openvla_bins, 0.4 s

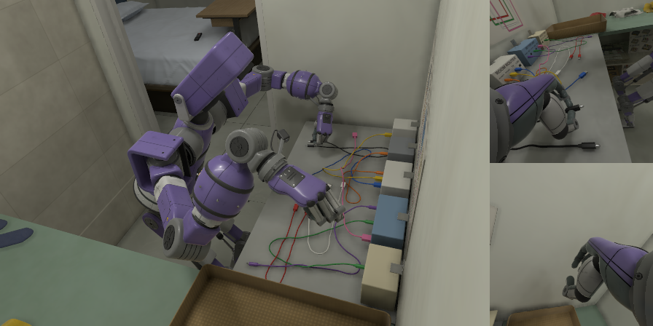R 167 113 737, 52 78 34, 48 6 -88, 10, tips 17 29 107, 18 65 108, 7 43 74, -10 41 66. L 293 -82 1575, -20 74 64, -5 -66 75, 1, tips 18 -34 106, 19 -57 108, 6 -45 65, -10 -43 57. Base. Camera 1015, -15 -77 -62

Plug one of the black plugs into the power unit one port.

128 128 128 128 128 128 27 128 128 128 128 128 128 128 128 128 128 128 128 142 118 115 131 83 94 0 128 128 128 128 128 128 128 128 128 128 128 128 128 128 128
